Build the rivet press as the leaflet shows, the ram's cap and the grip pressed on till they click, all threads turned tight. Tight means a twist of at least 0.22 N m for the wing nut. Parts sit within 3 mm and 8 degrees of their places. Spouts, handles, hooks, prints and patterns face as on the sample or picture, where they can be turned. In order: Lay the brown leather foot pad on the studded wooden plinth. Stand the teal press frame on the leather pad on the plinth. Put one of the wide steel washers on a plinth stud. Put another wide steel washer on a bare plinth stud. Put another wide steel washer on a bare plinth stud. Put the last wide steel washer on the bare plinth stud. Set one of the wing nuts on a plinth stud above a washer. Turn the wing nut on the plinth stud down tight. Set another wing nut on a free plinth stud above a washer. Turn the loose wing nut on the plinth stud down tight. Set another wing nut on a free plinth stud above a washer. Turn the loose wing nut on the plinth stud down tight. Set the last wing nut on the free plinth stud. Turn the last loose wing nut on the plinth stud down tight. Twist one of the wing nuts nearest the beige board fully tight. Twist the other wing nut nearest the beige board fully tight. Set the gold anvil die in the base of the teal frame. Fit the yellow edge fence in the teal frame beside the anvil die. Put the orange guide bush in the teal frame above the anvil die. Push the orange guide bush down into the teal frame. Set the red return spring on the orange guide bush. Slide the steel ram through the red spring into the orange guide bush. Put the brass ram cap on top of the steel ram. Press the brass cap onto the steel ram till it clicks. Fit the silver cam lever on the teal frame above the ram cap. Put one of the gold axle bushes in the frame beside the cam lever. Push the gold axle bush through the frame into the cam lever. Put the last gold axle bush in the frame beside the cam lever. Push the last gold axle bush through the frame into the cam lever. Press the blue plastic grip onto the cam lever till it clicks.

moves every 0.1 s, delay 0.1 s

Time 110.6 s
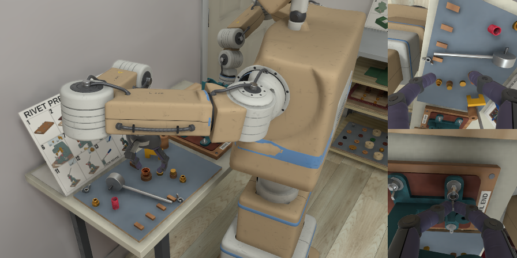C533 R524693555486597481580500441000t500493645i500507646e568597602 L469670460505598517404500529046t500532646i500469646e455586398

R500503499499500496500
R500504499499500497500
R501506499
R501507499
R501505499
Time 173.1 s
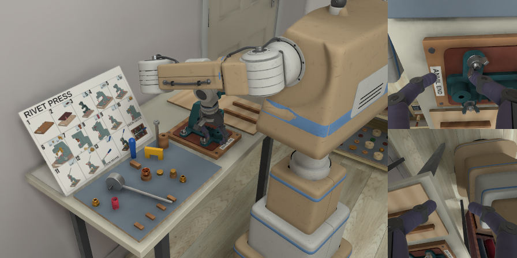C533 R602686585481597486556499417045t500469646i500530646e660594615 L519698533514597520419499559045t500531646i500470646e477610480

Lt500479493
hold
L503499495
L501499497
Lt500479494
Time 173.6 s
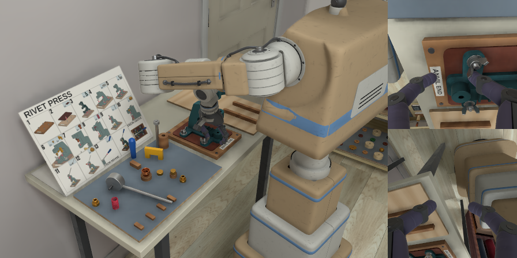C533 R602686585481597486556499417045t500469646i500530646e660594615 L519698533514597520419499559043t500530646i500470646e477610480

L503498496t500481494
hold
Lt500483495
L503497495t500484495
L503491495t500485495
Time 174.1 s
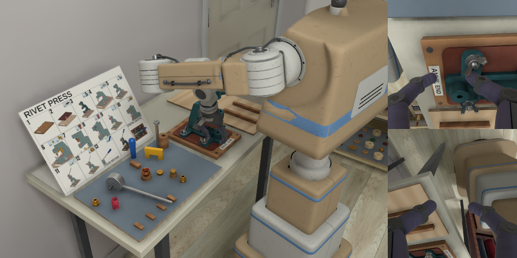C533 R602686585481597486556499417045t500469646i500530646e660594615 L518698534514597520419500559040t500527645i500470646e477610480

L502484495t500486496
L501487494t500487496
Lt500501500
Lt500513504
Lt500515504
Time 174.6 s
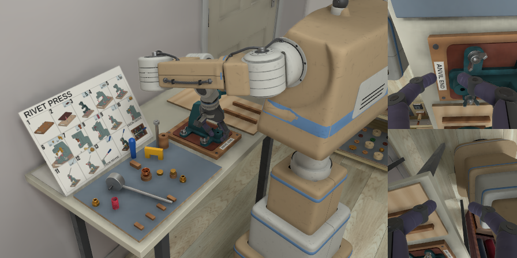C533 R602686585481597486556499417045t500469646i500530646e659594615 L519694532514597519419500559030t500517642i500470646e476608480

Lt500511503
hold
L501500500
L501503503t500501500
L501507503
